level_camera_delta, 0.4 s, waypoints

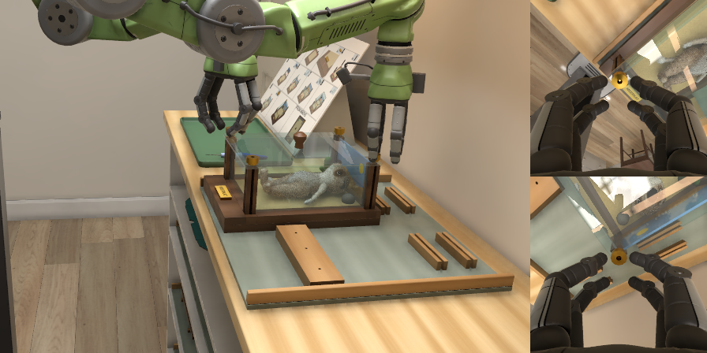R 225 312 1023, 5 100 -2, 28 1 96, 27, tips 18 -21 146, 18 21 147, -18 21 146, -18 -20 146. L -50 313 1117, -3 100 -5, 88 0 -47, 27, tips 18 22 147, 18 -22 147, -18 -21 147, -18 21 147. Base. Camera 455, 2 34 94, 100 -7 0

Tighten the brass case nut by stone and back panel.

R498500515500397500499i500501500m500500500r500499500 L516500499500390500499t500500500i500500500m500500500r500501500 B501500500
